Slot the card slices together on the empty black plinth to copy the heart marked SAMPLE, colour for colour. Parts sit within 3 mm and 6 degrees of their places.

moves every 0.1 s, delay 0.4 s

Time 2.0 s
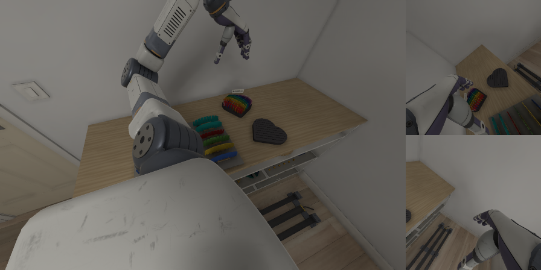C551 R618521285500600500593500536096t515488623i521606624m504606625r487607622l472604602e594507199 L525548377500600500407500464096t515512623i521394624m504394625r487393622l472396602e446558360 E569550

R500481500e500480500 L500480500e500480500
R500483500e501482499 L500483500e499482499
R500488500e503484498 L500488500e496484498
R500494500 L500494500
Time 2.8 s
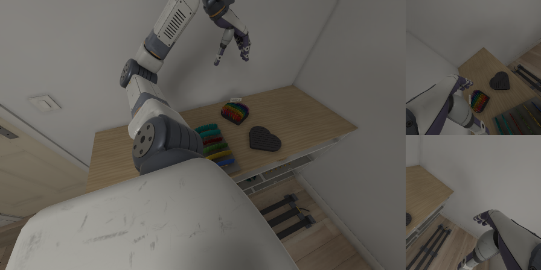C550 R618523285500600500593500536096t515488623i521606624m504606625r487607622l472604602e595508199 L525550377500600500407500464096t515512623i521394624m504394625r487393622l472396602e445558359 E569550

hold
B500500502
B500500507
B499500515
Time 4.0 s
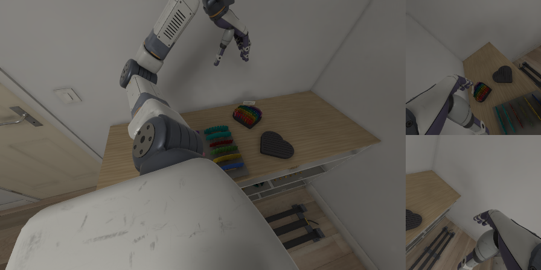C551 R618523285500600500593500536096t515488623i521606624m504606625r487607622l472604602e594507197 L525549377500600500407500464096t515512623i521394624m504394625r487393622l472396602e447558360 E569550

B497500571
B497501575
B497502577
B497501581
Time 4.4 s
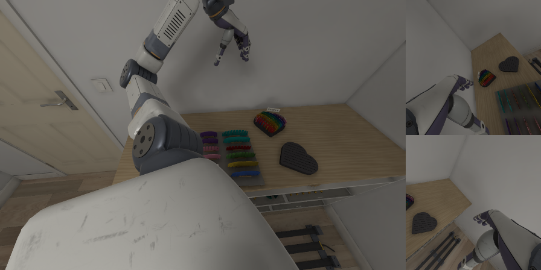C551 R618523285500600500593500536096t515488623i521606624m504606625r487607622l472604602e595507199 L525549377500600500407500464096t515512623i521394624m504394625r487393622l472396602e445558359 E569550

B497501582
B497502583
B497502582
B497502583
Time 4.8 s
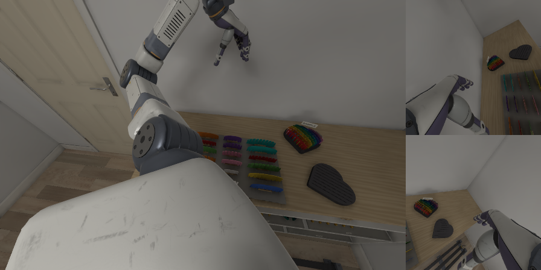C551 R618523285500600500593500536096t515488623i521606624m504606625r487607622l472604602e595507199 L525549377500600500407500464096t515512623i521394624m504394625r487393622l472396602e445558359 E569550

B498503582
B498503579
B498502577
B498502575
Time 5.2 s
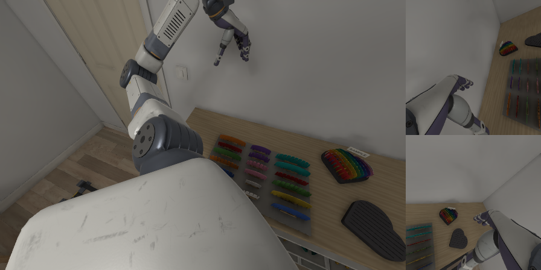C551 R618523285500600500593500536096t515488623i521606624m504606625r487607622l472604602e595507199 L525549377500600500407500464096t515512623i521394624m504394625r487393622l472396602e445558359 E569550

B498502571
B499502566
B500502560
B499502555
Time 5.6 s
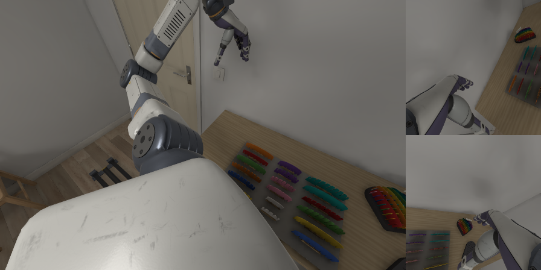C551 R618523285500600500593500536096t515488623i521606624m504606625r487607622l472604602e594507196 L525549377500600500407500464096t515512623i521394624m504394625r487393622l472396602e449558360 E569550

B499502549
B500502543
B499501535
B499501529
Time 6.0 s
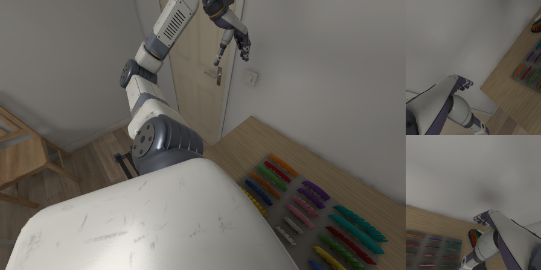C551 R618523285500600500593500536096t515488623i521606624m504606625r487607622l472604602e594507197 L525550377500600500407500464096t515512623i521394624m504394625r487393622l472396602e447558359 E569550

B500501521
B500500514
B500500506
hold
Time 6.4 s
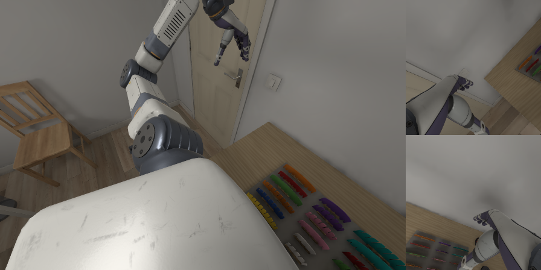C551 R618523285500600500593500536096t515488623i521606624m504606625r487607622l472604602e595507199 L525549377500600500407500464096t515512623i521394624m504394625r487393622l472396602e445558359 E569550

hold
hold
hold
hold
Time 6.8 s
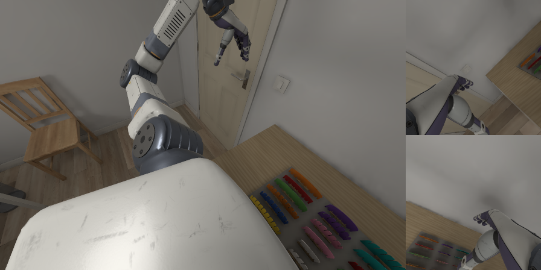C551 R618523285500600500593500536096t515488623i521606624m504606625r487607622l472604602e595507199 L525549377500600500407500464096t515512623i521394624m504394625r487393622l472396602e445558359 E569550

hold
hold
hold
E490500
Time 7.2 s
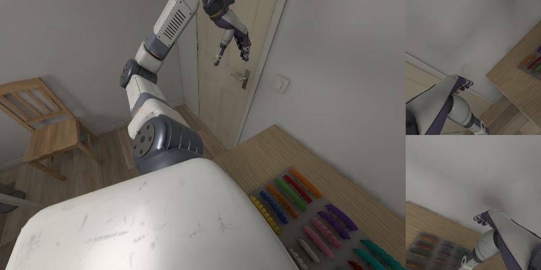C551 R618523285500600500593500536096t515488623i521606624m504606625r487607622l472604602e595507199 L525549377500600500407500464096t515512623i521394624m504394625r487393622l472396602e445558359 E569550

E469500
E441500
E411500
E384500
E361500
E345500
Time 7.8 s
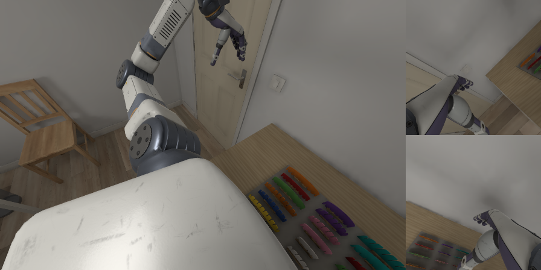C550 R614523293500600500590500543096t515488623i521606624m504606625r487607622l472604602e597507206 L514549378500600500410500457096t515512623i521394624m504394625r487393622l472396602e436558355 E565550

E338500
E338500
E346500
E362500
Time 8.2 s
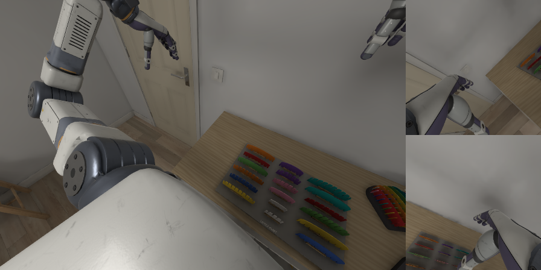C551 R559523346500600500551500586096t515488623i521606624m504606625r487607622l472604602e593507264 L429549361500600500449500414096t515512623i521394624m504394625r487393622l472396602e377558297 E531550

E385500
E413500
E445500
hold
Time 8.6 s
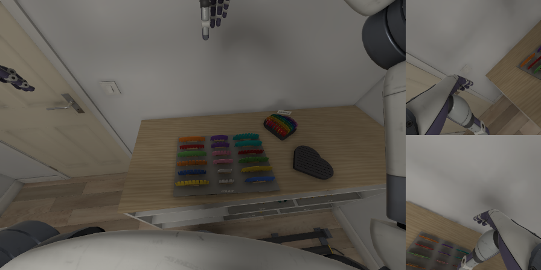C550 R481523359500600500493500600096t515488623i521606624m504606625r487607622l472604602e557507311 L366549297500600500507500400096t515512623i521394624m504394625r487393622l472396602e360558215 E496550

hold
hold
hold
hold
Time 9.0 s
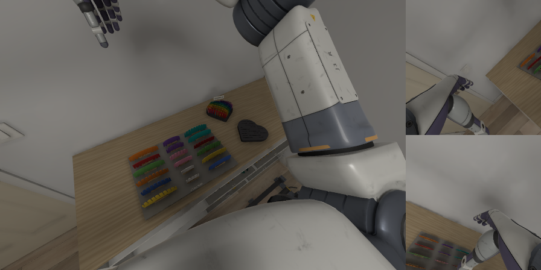C550 R436523344500600500457500590096t515488623i521606624m504606625r487607622l472604602e523507326 L351549244500600500543500410096t515512623i521394624m504394625r487393622l472396602e374558166 E475550

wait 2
R500501500
R498503499498500502500
R495507497494501504500e503503503
R493510495491501507500e504505505
R491514493487502510500e507508507
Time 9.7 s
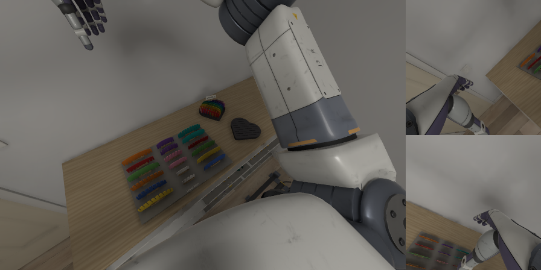C550 R434523342500600500455500590096t515488623i521606624m504606625r487607622l472604602e521507327 L351549241500600500545500411096t515512623i521394624m504394625r487393622l472396602e376558163 E474550

R488516490483503512500e508510508
R486518487478504513500e509511509
R486517484474506515500e511515512
R486516481469509516500e513518513
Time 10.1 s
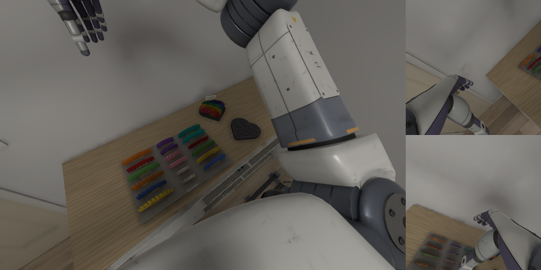C550 R429528339487598484457509590096t515488623i521606624m504606625r487607622l472604602e523510329 L351549241500600500545500411096t515512623i521394624m504394625r487393622l472396602e376558163 E474550

R487512481464511517500e515519513
R488509481458514517500e517521513
R489504484453517515500e518524513
R491499490448520513500e521525512
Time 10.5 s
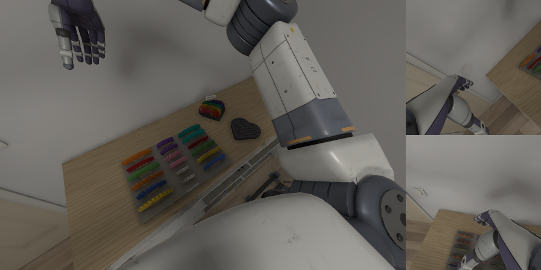C550 R423534331467582454461532586096t515488623i521606624m504606625r487607622l472604602e528516334 L351550241500600500545500411096t515512623i521394624m504394625r487393622l472396602e376558163 E474550

R494495497443522511500e522527512
R497493508439524508500e524527510
R501495520435525505500e524530509
R505500532432526503500e526530507
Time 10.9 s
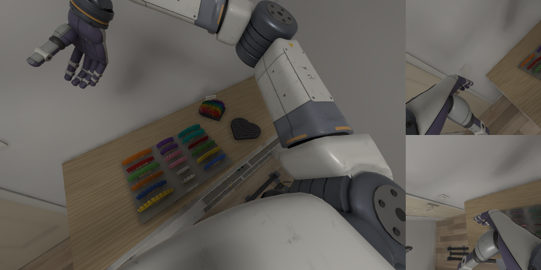C551 R417533323434519427468580550096t515488623i521606624m504606625r487607622l472604602e535525339 L351549241500600500545500411096t515512623i521394624m504394625r487393622l472396602e376558163 E474550

R508509543428527501500e527530505
R513521552426528499500e528530503
R519535558424528497500e529530501
R525549558425528497500e529528499
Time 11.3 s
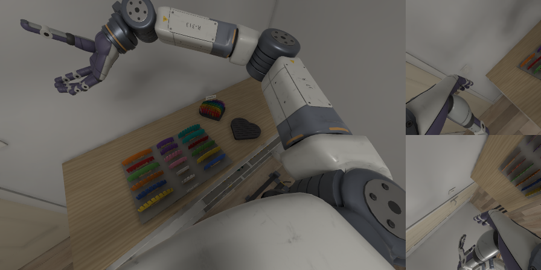C550 R416529335413459473466590471096t515488623i521606624m504606625r487607622l472604602e546537343 L351549241500600500545500411096t515512623i521394624m504394625r487393622l472396602e376558163 E474550

R531563554426529497500
R537575546427529497500
R543584536429530496500
R548586525433532496500
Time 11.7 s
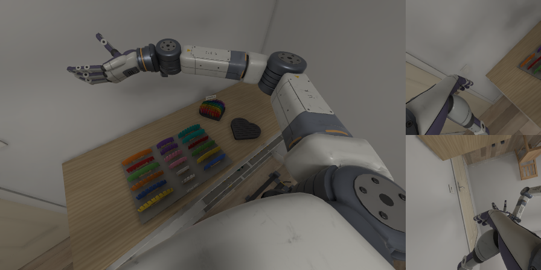C551 R424544359416472546447533422096t515488623i521606624m504606625r487607622l472604602e558550344 L351550241500600500545500411096t515512623i521394624m504394625r487393622l472396602e376558163 E474550

R553584515439534496500
R555576508447534496500e524515491
R555566504454534496500e522511491
R552555501462533495500e520510491
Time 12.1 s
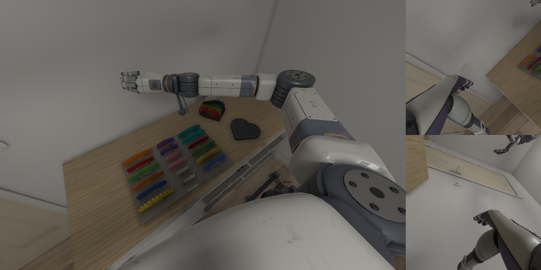C551 R446587377451555568413461469096t515488623i521606624m504606625r487607622l472604602e570560341 L351550241500600500545500411096t515512623i521394624m504394625r487393622l472396602e376559162 E474550

R549545498469530495500e518508491
R545536496475528495500e516505492
R541530495479525495500
R534524494483521496500
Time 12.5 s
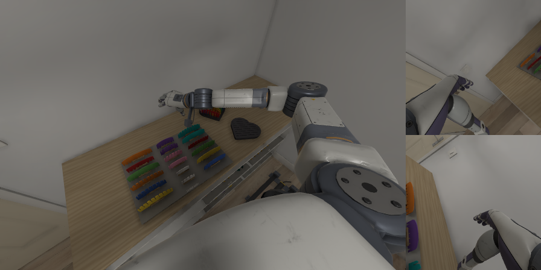C551 R468613378479590539412466532096t515488623i521606624m504606625r487607622l472604602e580565337 L351549241500600500545500411096t515512623i521394624m504394625r487393622l472396602e376558163 E474550

R528519495487518496500
R522514495490514496500
R517510496493510497500
R510506497496506498500
